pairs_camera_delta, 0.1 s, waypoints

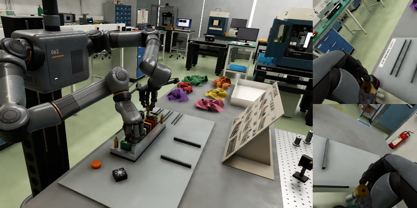R -85 121 794, -8 91 40, 55 37 -75, 25, tips 16 26 123, 25 68 125, 6 66 124, -14 42 57. L -38 10 1055, -8 91 40, 54 38 -75, 25, tips 19 -25 124, 25 -66 124, 6 -67 125, -13 -42 57. Base. Camera 545, 7 -91 -40

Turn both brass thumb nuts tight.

R: position x=+1 y=+0 z=+0 rotation rx=+0.7 ry=-9.1 rz=-4.0 grip=+12 thumb thumb_x=+1 thumb_y=-5 thumb_z=+0 index index_x=+0 index_y=+5 index_z=+0 middle middle_x=+0 middle_y=+7 middle_z=+0 ring ring_x=+0 ring_y=-2 ring_z=+6 | L: position x=+1 y=+0 z=+0 rotation rx=+0.5 ry=-9.0 rz=-4.4 grip=+12 thumb thumb_x=-2 thumb_y=+6 thumb_z=-1 index index_x=+1 index_y=-6 index_z=+0 middle middle_x=+0 middle_y=-6 middle_z=+0 ring ring_x=+0 ring_y=+2 ring_z=+6 | base forward=+0 left=+0 turn_left=+0.0
